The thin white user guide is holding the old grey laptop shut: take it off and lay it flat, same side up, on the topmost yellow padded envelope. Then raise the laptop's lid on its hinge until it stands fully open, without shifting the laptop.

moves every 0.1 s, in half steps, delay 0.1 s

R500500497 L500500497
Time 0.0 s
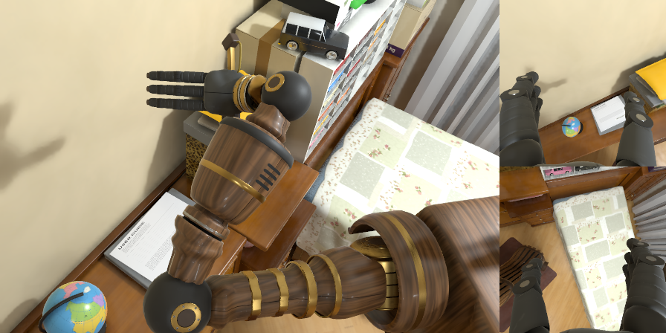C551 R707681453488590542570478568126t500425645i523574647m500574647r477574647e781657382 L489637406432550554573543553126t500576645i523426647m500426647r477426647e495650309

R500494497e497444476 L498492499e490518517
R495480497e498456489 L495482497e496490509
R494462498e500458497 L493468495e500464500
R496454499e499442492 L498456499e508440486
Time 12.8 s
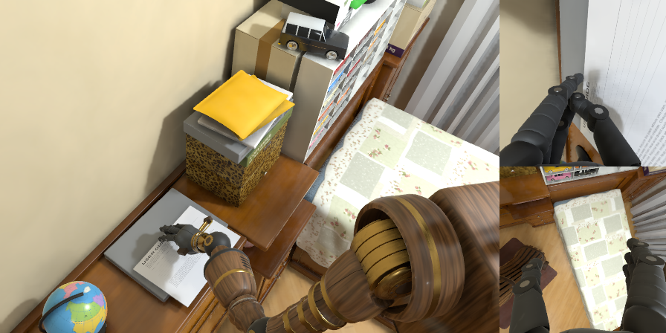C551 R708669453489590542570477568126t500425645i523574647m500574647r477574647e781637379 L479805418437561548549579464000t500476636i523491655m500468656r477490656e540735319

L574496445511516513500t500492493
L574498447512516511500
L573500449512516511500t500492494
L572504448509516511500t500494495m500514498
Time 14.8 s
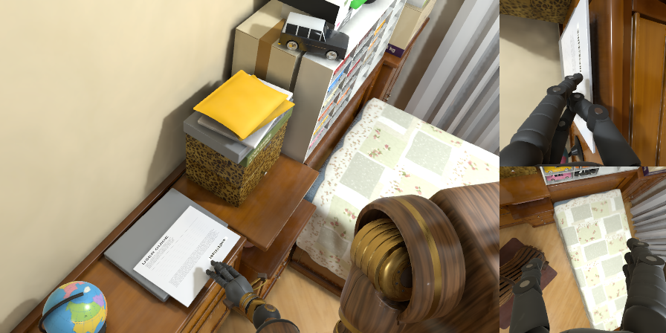C551 R708669453489590542570477568126t500425645i523574647m500574647r477574647e781637379 L513809395443541572525591468000t500475636i523491655m500468656r477491656e562731288

Lt500504501i500492500m500492499r500492501
Lt500519505m500482498
Lt500518505i500492500m500480498r500492501
Lt500517505i500492500m500479498r500492500
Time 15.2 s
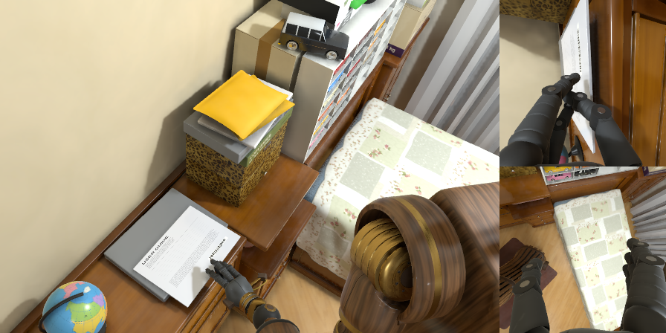C551 R708669453489590542570477568126t500425645i523574647m500574647r477574647e781637379 L513808395443541572525591468020t500488640i523484655m500451654r477483657e562731288

Lt500516503i500495499m500481497r500492500
Lt500516502i500498499m500485496r500492500
Lt500516502i500501498r500492499
Lt500516501i500504498m500491496r500496499
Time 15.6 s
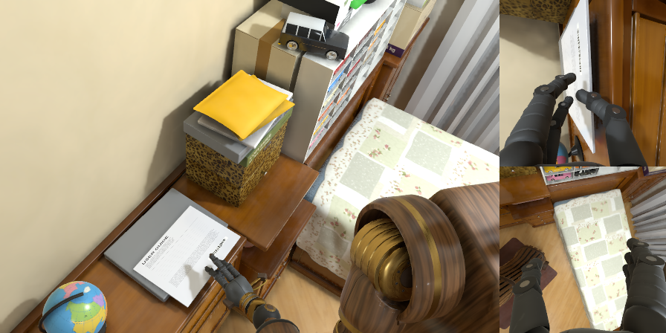C551 R708669453489590542570477568126t500425645i523574647m500574647r477574647e781637379 L513809395443541572525591468050t500503642i523481654m500435651r477475657e562731288

Lt500518502i500504498m500491496r500499499
Lt500520502i500505497m500492496r500504498
Lt500523502i500505497r500506498
Lt500523501i500505497r500506498
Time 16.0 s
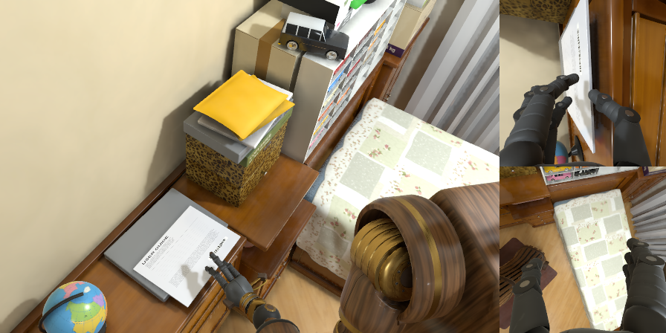C551 R708669453489590542570477568126t500425645i523574647m500574647r477574647e781637379 L513809395443541572525591468084t500527645i523488650m500426647r477479654e562731288

Lt500519500i500505497r500506498
L497500500i500505496r500506497
L492500504i500504497r500505497
L487502511r500505497
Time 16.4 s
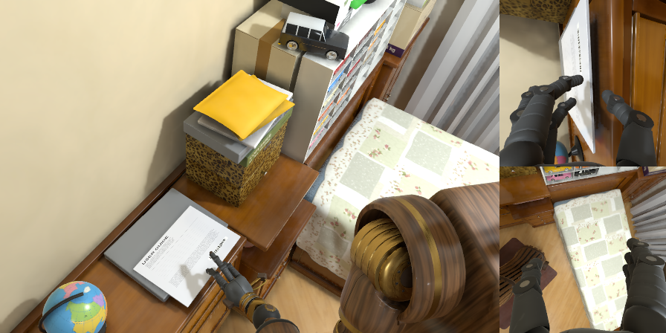C551 R708669453489590542570477568126t500425645i523574647m500574647r477574647e781637378 L512808395443540572525591468098t500542645i523493646m500426646r477485651e562731289

L481504516500502500500t500501500r500506497
L477504523r500506496
L473502527500502500500r500505496
L473502527500504500500r500504497
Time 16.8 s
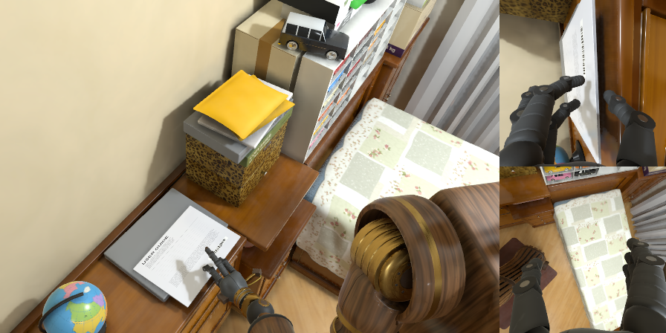C551 R707669453489590542570477568126t500425645i523574647m500574647r477574647e781636378 L507809401444540573524591468099t500542645i523494646m500426646r477492646e558733293

L477502525
L480500520500502500500
L487500515
L493500510
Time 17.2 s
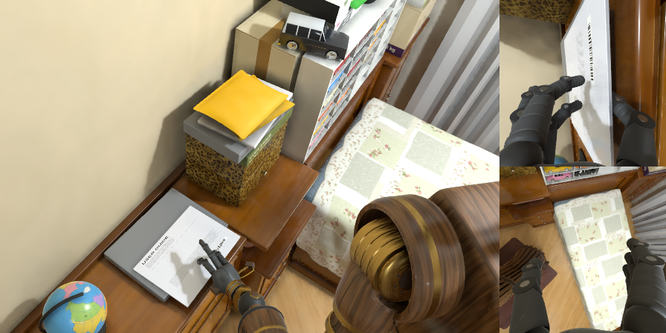C551 R708668453488590542570478568126t500425645i523574647m500574647r477574647e781639379 L503809405446540574524592467099t500543645i523494646m500426646r477494646e555734297

L497500505
hold
hold
Lt500500499
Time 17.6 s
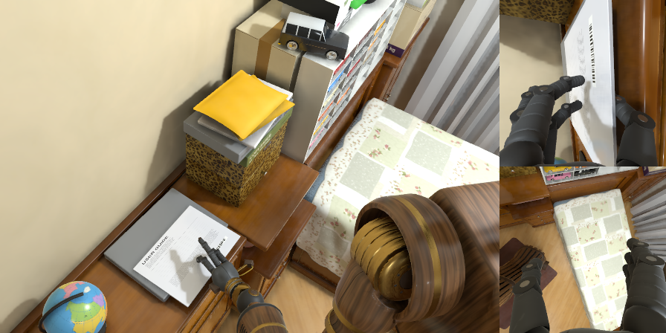C551 R708669453489590542570477568126t500425645i523574647m500574647r477574647e781638379 L503809406446540574524591467100t500543645i523494646m500426646r477494646e555734298

hold
hold
L499502494
hold
Lt500500501
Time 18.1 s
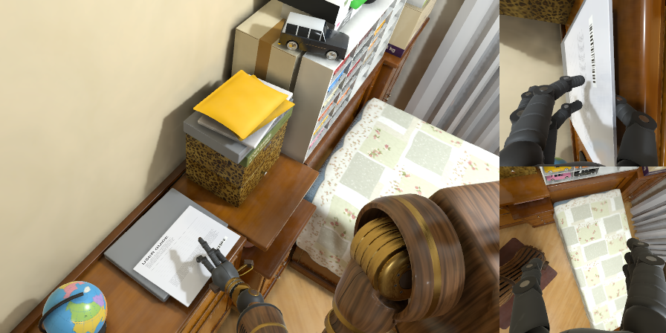C551 R708669454489590542570478568126t500425645i523574647m500574647r477574647e781637379 L503809406445540573524591467100t500543644i523494646m500426646r477494646e555734297

hold
hold
L500500503
Lt500495500i500506496r500506496
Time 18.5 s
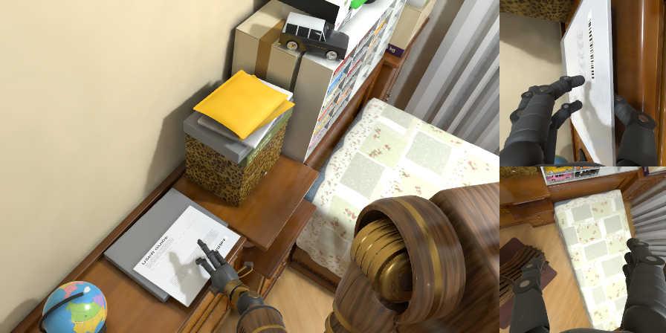C551 R707668452489590542570477568126t500425645i523574647m500574647r477574647e781640380 L503809405445540573524592468100t500543645i523494646m500426646r477494646e555734297

Lt500478500i500513493r500513493
Lt500475498i500516491r500516491
L500500497t500486500i500515490r500515490
L499500494t500479498i500513490r500513490
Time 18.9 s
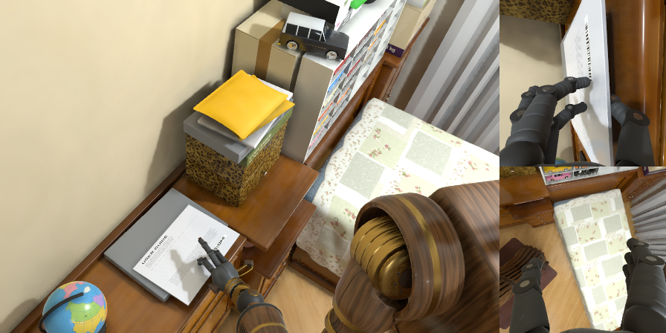C551 R708669453489590542570478568126t500425645i523574647m500574647r477574647e781640380 L503809406445540573524591467083t500526645i523506639m500426646r477507638e555734297

Lt500471488i500514489r500514489
L499500494t500469486i500514489r500514489
L498502496
Li500515488r500515488
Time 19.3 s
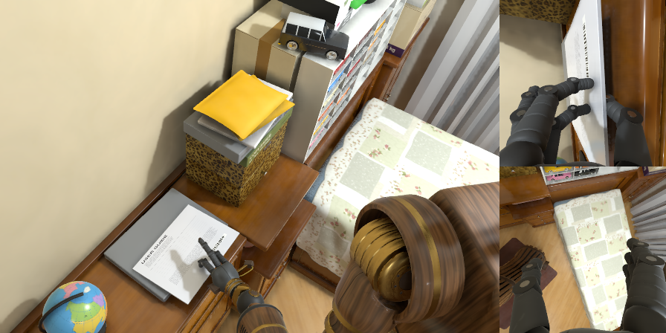C551 R708669452489590542570477568126t500425645i523574647m500574647r477574647e781636378 L503808406445539574524592468081t500524646i523506638m500426646r477507637e555734297

hold
L498504496
L500502497t500473487
R501500498 L502504501
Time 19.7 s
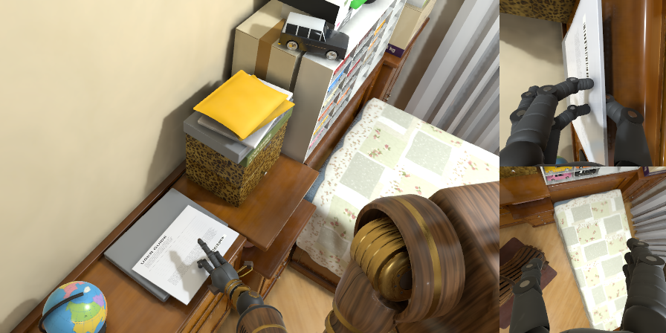C551 R707668452489590542570477568126t500425645i523574647m500574647r477574647e781639380 L503808405445539574523592469081t500524645i523506637m500426646r477507637e555734297

hold
L499504502
R497500498 L497504498
hold
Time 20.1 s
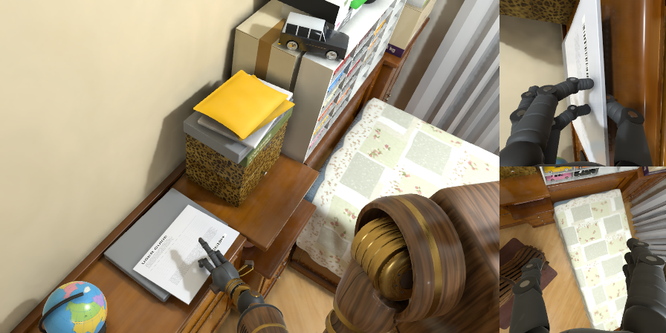C551 R708669453489590542570478568126t500425645i523574647m500574647r477574647e781639379 L503809406445539574523592468081t500524645i523506637m500426646r477507636e555734298

hold
hold
hold
hold
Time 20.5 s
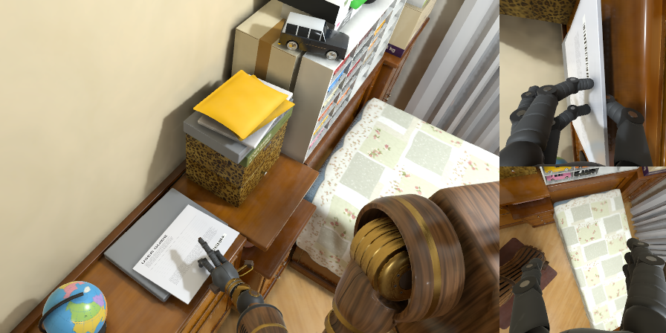C551 R708669453489590542570478568126t500425645i523574647m500574647r477574647e781639380 L503809406445539574523592468081t500524645i523506637m500426646r477507636e555734298

L497506493
hold
hold
R499498494
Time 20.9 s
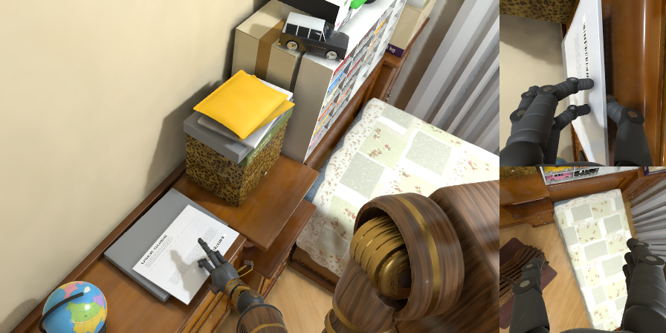C551 R708669453489590542570478568126t500425645i523574647m500574647r477574647e781639380 L503809406445539574523592469081t500524645i523506637m500426646r477507636e555734297

hold
hold
L499498502500500500500
L500490503503500502500
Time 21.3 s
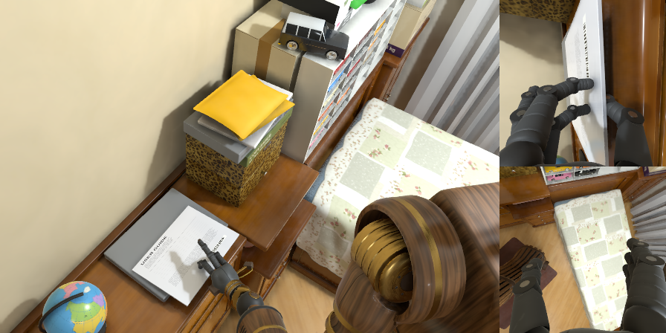C551 R707669453489590542570477568126t500425645i523574647m500574647r477574647e781641381 L503808405445538574523592469081t500524645i523506637m500426646r477507636e555734297

R499500502 L504480498507498507500
L507470493512498511500
L512462487518498513500
L518454478520498514500
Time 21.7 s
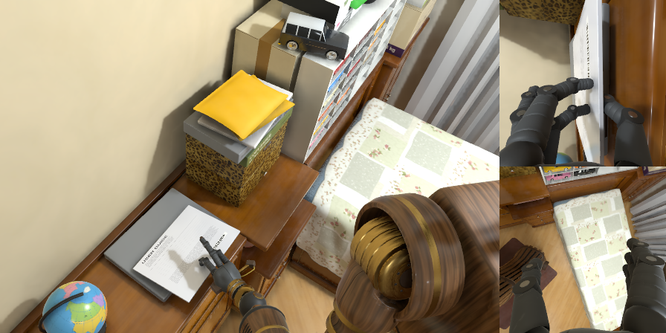C551 R708669453489590542570478568126t500425645i523574647m500574647r477574647e781637379 L504803405442530576518595476080t500523644i523506637m500426646r477507637e557733295

L523448475518498516500
L527446475517500514500
L529448476516500512500
L529450476513500509500
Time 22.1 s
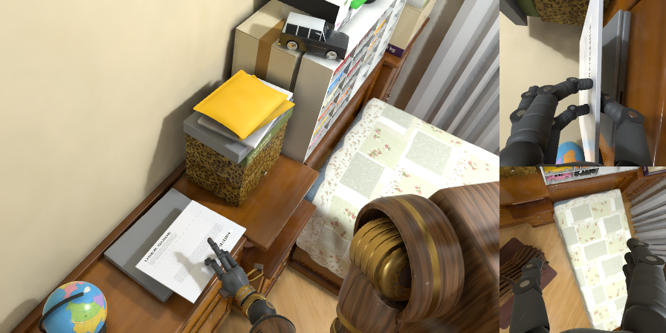C551 R707669453489590542570477568126t500425645i523574647m500574647r477574647e781636378 L509792400440514579509599489080t500523644i523506637m500426646r477507637e561730288

R500500497 L526456477507500507500
L521464481504500505500
L515474486503500502500
L510482493
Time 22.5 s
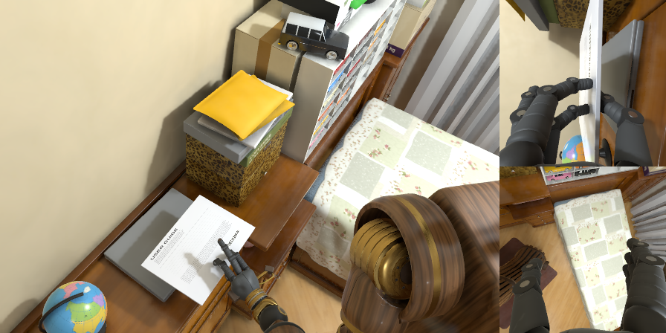C551 R707669453488590542570478568126t500425645i523574647m500574647r477574647e781638380 L515782395439508579505600494080t500523644i523506637m500426646r477507637e564727281

L507490497
hold
L498502499502500501500
L498502499
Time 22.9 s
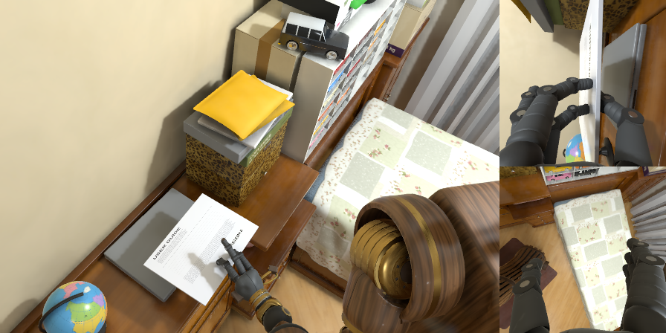C551 R707669453489590542570478568126t500425645i523574647m500574647r477574647e781639380 L516781395439508579505600494080t500523644i523506637m500426646r477507637e564726280

hold
hold
L500498500
L503494500
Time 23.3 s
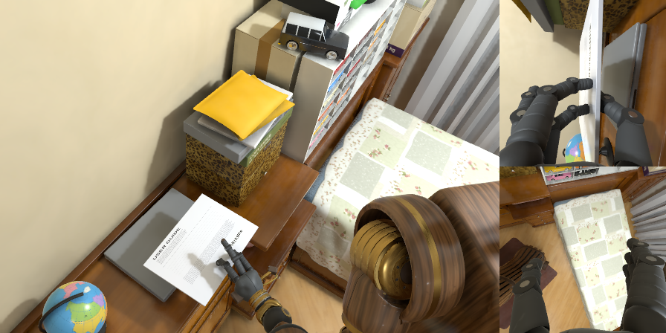C551 R708669453489590542570477568126t500425645i523574647m500574647r477574647e781640380 L516781394439507579505600494080t500523644i523506637m500426646r477507637e565726280

L508486496
L515478489
L523466482503500502500
L531454478507498507500
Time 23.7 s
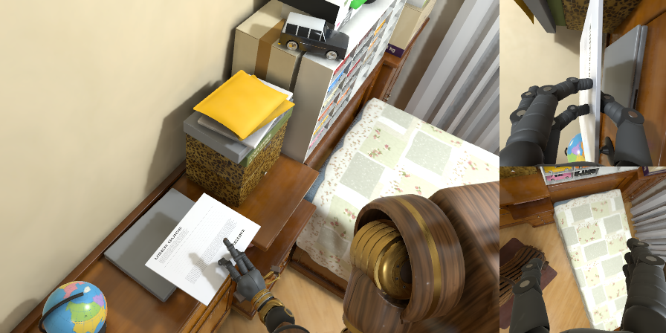C551 R707669453489590542570478568126t500425645i523574647m500574647r477574647e781639380 L518777393439507579505600494080t500523644i523506637m500426646r477507637e566723276

L539444476515494513500
L542434483522492518500
L540424499527494521500
L533420519525494523500
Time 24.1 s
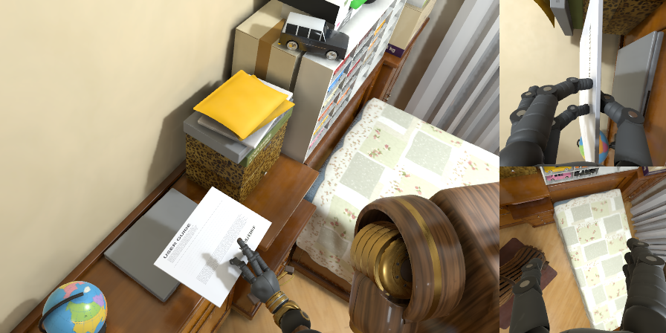C551 R708668452489590542570477568126t500425645i523574647m500574647r477574647e781635378 L527763389436492576495600506080t500523644i523506637m500426646r477507637e578722274

L527422539522496521500
L519424553520498517500
L513428561515500513500
L511432567510502510500
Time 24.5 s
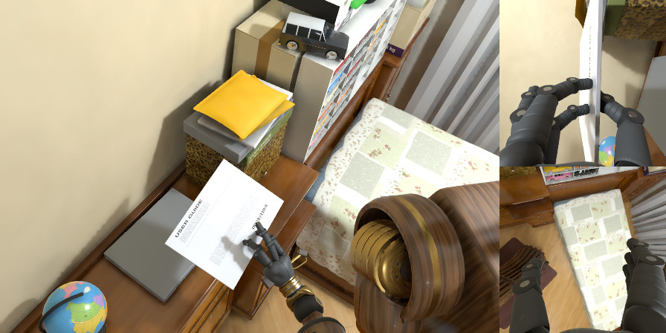C551 R708669453489590542570477568126t500425645i523574647m500574647r477574647e781636378 L533744400436470571480595522080t500523644i523506637m500426646r477507637e586728281

L508438572507504507500
L504442577504506505500
L500446579502508501500
L499448578498508499500
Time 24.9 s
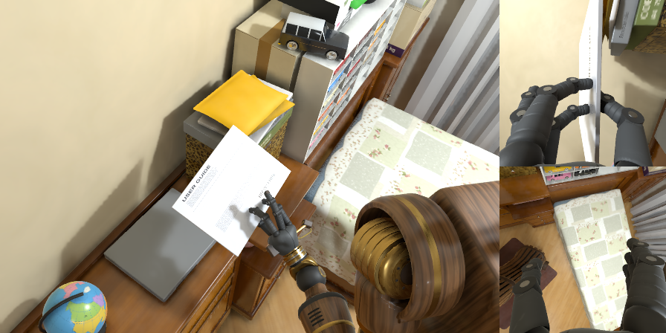C551 R707669454488590542570478568126t500425645i523574647m500574647r477574647e781636378 L535731418440466572478594526080t500523644i523506637m500426646r477507637e588735292

L500450579497508498500
L501454582495510497500
L502462583495510497500
L503472576493510495500
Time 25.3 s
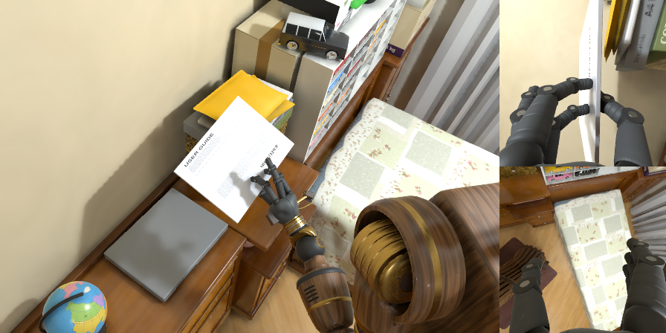C551 R707668452488590542570477568126t500425645i523574647m500574647r477574647e781641381 L535722433443469576482595525080t500523644i523506637m500425646r477507637e588741307

L501478560493510495500
L499478543495508497500
L497480535495506497500
L499484529495506497500
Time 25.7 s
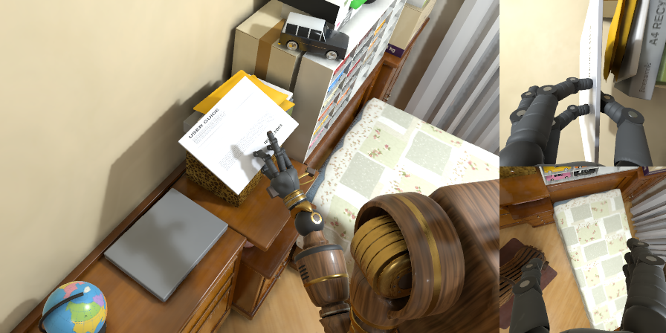C551 R708669454489590542570478568126t500425645i523574647m500574647r477574647e781639379 L536717447447474581486597521080t500523644i523506637m500425646r477507637e586744317

L500486527494506498500
L501486533494506498500
L499490536494506498500
L498492533493506495500
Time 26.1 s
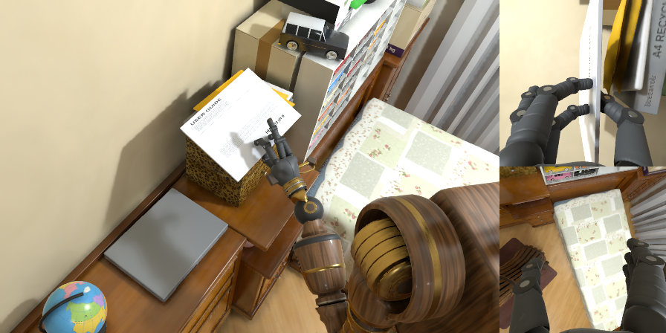C551 R708669453489590542570477568126t500425645i523574647m500574647r477574647e780634378 L536714454450479584489598518080t500523644i523506637m500425646r477507637e584745324

L500490532493506495500
L503490537492506497500
L507492542492508497500
L509494546491510496500
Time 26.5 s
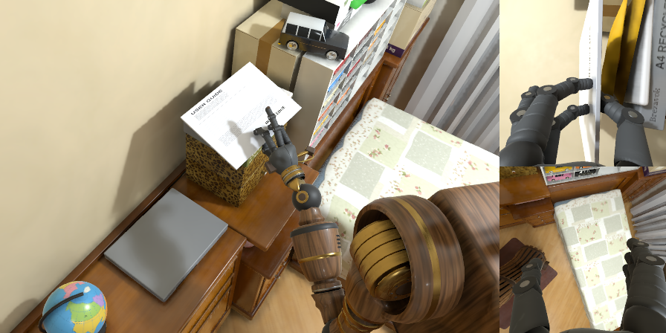C551 R708668453489590542570477568126t500425645i523574647m500574647r477574647e781640380 L537712464454486588494599512080t500523644i523506637m500425646r477507637e583746333

L506496546487510494500
L504500542486512492500
L505506541485512494500
L507514535485512494500
